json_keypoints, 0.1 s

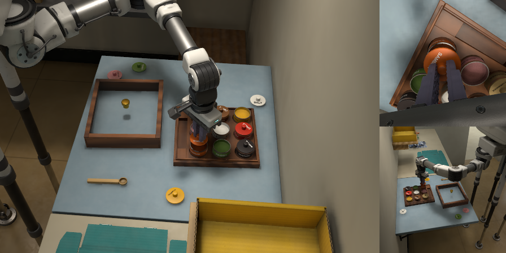R 706 -179 93, -1 0 -100, -59 81 1, 12. Base. Camera 573 -955 1026, 9 65 -75, 99 -11 2
{"arm": {"points": [707.4, -179.0, 213.0, 715.9, -191.7, 92.9, 696.8, -165.5, 93.1]}, "base": [0.0, 0.0, 0.000]}

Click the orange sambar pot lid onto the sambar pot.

{"arm": {"points": [709.8, -177.2, 198.3, 716.5, -187.7, 78.2, 701.0, -166.3, 78.4]}}
